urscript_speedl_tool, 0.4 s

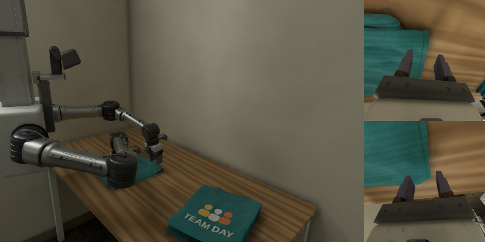R -288 608 1089, 2 100 1, 69 -1 -73, 50. L -127 608 1238, 15 99 6, 68 -6 -73, 50. Base. Camera 690, 1 29 96, 100 -3 0

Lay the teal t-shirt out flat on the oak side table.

speedl(in_tool([-0.002, 0.041, 0.009, 0.02, -0.02, 0.00]), a=5) # right
rq_move(119) # right
speedl(in_tool([0.001, 0.042, 0.012, 0.02, -0.03, 0.00]), a=5) # left
rq_move(120) # left
set_base([0.000, 0.000, 0.000])
